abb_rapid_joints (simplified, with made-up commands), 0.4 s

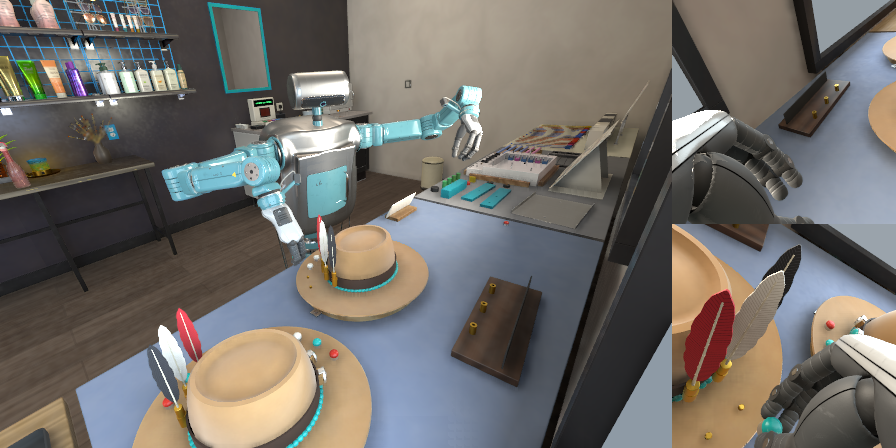R joints 102 74 -78 105 80 -79 44, 527 -378 926, -21 14 -97, 96 -16 -23, 10, tips 16 33 124, 25 57 126, 7 57 125. L joints 104 61 -61 93 104 -76 22, 561 263 1062, -14 -40 -91, -94 35 -1, 25, tips 15 -27 124, 24 -66 126, 6 -67 125. Torso joints 187. Base. Camera 1111 -678 1320, -72 54 -44, 62 78 -6
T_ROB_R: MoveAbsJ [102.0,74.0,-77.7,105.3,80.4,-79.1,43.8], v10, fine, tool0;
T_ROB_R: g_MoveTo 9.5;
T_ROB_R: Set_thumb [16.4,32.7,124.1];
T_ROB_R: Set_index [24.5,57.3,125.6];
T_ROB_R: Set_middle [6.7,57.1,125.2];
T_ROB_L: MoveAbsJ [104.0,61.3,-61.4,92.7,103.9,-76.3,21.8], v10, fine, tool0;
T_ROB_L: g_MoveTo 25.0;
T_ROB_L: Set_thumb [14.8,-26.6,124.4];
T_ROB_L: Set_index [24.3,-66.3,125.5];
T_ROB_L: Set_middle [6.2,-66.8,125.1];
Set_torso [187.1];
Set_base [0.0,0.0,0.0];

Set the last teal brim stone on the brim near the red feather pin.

T_ROB_R: MoveAbsJ [102.1,73.9,-77.7,105.2,80.4,-79.2,43.7], v60, fine, tool0;
T_ROB_R: g_MoveTo 0.0;
T_ROB_R: Set_thumb [18.5,45.9,120.0];
T_ROB_R: Set_index [22.6,49.5,122.8];
T_ROB_R: Set_middle [6.2,50.8,122.4];
T_ROB_L: MoveAbsJ [104.0,61.3,-61.4,92.8,103.9,-76.3,21.9], v10, fine, tool0;
T_ROB_L: g_MoveTo 25.1;
T_ROB_L: Set_thumb [14.8,-26.4,124.5];
T_ROB_L: Set_index [25.0,-66.0,125.8];
T_ROB_L: Set_middle [6.2,-66.9,125.1];
Set_base [-10.4,20.0,-1.7];
